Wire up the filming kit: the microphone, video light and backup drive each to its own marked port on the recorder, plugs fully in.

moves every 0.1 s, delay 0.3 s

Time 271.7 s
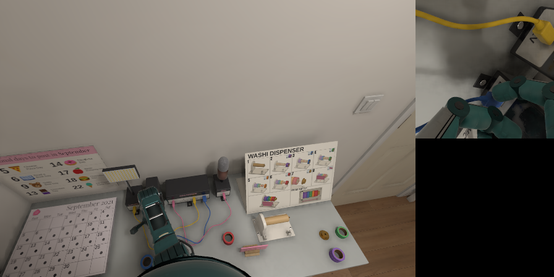C547 R447722345480585550483447583026t500528607i516509637m485509635e486644276

Ri502501501m498501501
Rt500500499i502501501m498501501
Rt500499500m498501501
Ri499500500m500500501
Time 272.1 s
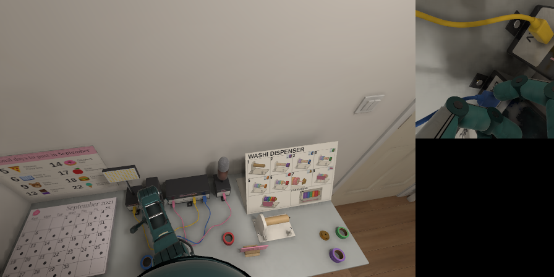C547 R447722345480585550483447583029t500528607i518511638m483510636e486644276

Ri499499500
Rt500500499
hold
Ri499499500m501499500
R500499499t500502501i503502506m497502506
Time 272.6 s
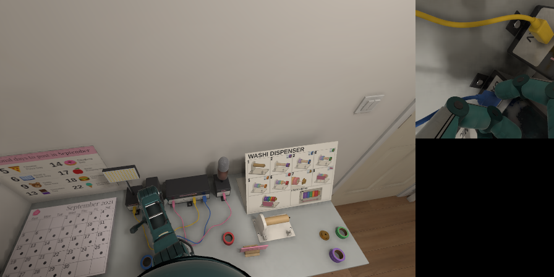C547 R447722345480585550483447583029t500527605i518510638m483510637e486644276

R502497494
R503495490i504502506m496502506
R502496492i505503506m496503506
Ri505503506m495503506
Ri506503505m495503505
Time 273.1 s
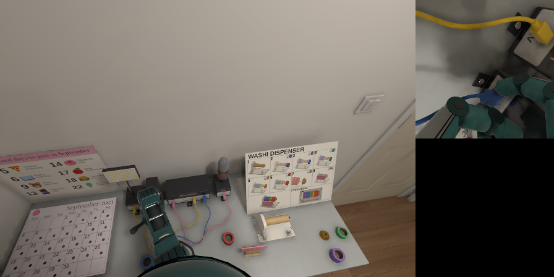C547 R448720342481585550483447583036t500529607i522513645m479512644e488645273

Ri505503504m494503505
Rm495503504
hold
Ri490494503m510494503
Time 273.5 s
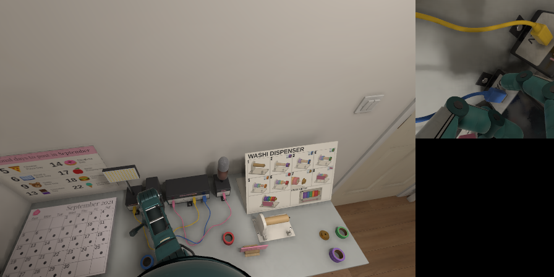C547 R448720342481585550483447583047t500529607i529517651m472516651e488646272

Ri486492499m515491498
Ri484491497m516491497
Ri482490493m518490493
Ri484490494m516491494
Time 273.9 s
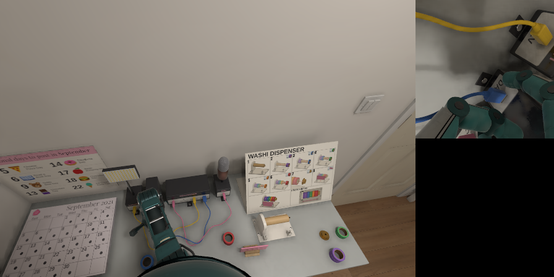C547 R448720342480585550483447583038t500529606i523513654m477513654e488646273

Ri484491493m516491493
Ri483490491m517490491
hold
hold
